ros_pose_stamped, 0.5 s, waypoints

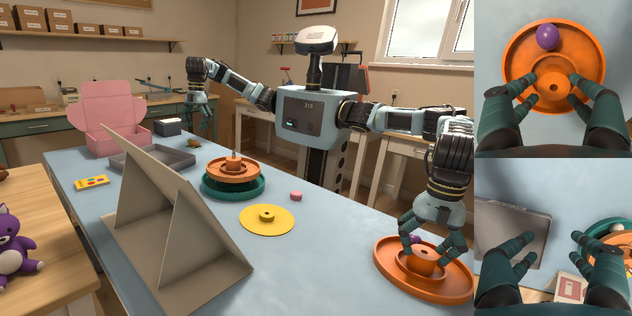R 490 -236 169, 9 4 -100, -44 90 0, 52, tips 19 -34 131, 19 34 131, -19 34 131, -19 -34 131. L 463 569 54, 0 0 -100, -34 94 0, 45, tips 18 30 131, 19 -31 131, -19 -31 131, -19 31 131. Base. Camera 1081 628 438, -64 -67 -37, -73 68 2
right_pose: {position: {x: 0.4895, y: -0.2364, z: 0.1693}, orientation: {x: -0.224, y: 0.973, z: 0.011, w: 0.048}}
right_gripper: {position: 0.0518}
right_thumb: {thumb_x: 0.0186, thumb_y: -0.0342, thumb_z: 0.1308}
right_index: {index_x: 0.0186, index_y: 0.0338, index_z: 0.1309}
right_middle: {middle_x: -0.0186, middle_y: 0.0337, middle_z: 0.1309}
right_ring: {ring_x: -0.0186, ring_y: -0.0337, ring_z: 0.1310}
left_pose: {position: {x: 0.4628, y: 0.5690, z: 0.0536}, orientation: {x: 0.172, y: -0.985, z: -0.001, w: 0.002}}
left_gripper: {position: 0.0448}
left_thumb: {thumb_x: 0.0185, thumb_y: 0.0303, thumb_z: 0.1311}
left_index: {index_x: 0.0186, index_y: -0.0307, index_z: 0.1308}
left_middle: {middle_x: -0.0186, middle_y: -0.0310, middle_z: 0.1311}
left_ring: {ring_x: -0.0186, ring_y: 0.0306, ring_z: 0.1311}
base: {forward: 0.0000, left: 0.0000, turn_left: 0.000}

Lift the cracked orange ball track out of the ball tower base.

right_pose: {position: {x: 0.4895, y: -0.2362, z: 0.1692}, orientation: {x: -0.224, y: 0.973, z: 0.011, w: 0.048}}
right_gripper: {position: 0.0520}
right_thumb: {thumb_x: 0.0186, thumb_y: -0.0344, thumb_z: 0.1308}
right_index: {index_x: 0.0186, index_y: 0.0341, index_z: 0.1310}
right_middle: {middle_x: -0.0186, middle_y: 0.0341, middle_z: 0.1310}
right_ring: {ring_x: -0.0186, ring_y: -0.0340, ring_z: 0.1310}
left_pose: {position: {x: 0.4639, y: 0.5699, z: 0.0375}, orientation: {x: 0.172, y: -0.985, z: 0.000, w: 0.001}}
left_gripper: {position: 0.0386}
left_thumb: {thumb_x: 0.0185, thumb_y: 0.0287, thumb_z: 0.1310}
left_index: {index_x: 0.0186, index_y: -0.0268, index_z: 0.1309}
left_middle: {middle_x: -0.0186, middle_y: -0.0214, middle_z: 0.1312}
left_ring: {ring_x: -0.0186, ring_y: 0.0210, ring_z: 0.1312}
base: {forward: -0.0001, left: 0.0001, turn_left: 0.000}
